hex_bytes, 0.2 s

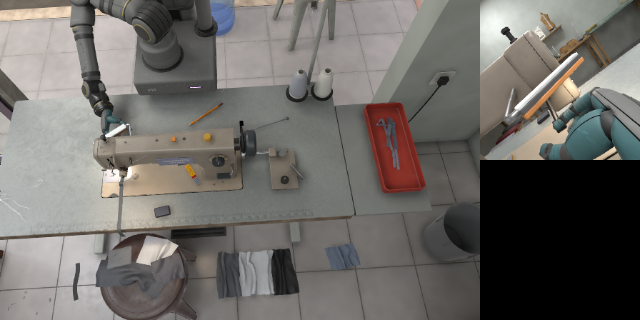R -408 1094 615, 92 12 -38, -39 7 -92, 13, tips 12 21 104, 13 56 105, 6 37 62. Base. Camera 1942, -2 91 42, 100 2 0

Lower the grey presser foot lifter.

785880846800800800D28800800800800800800800800800800800800
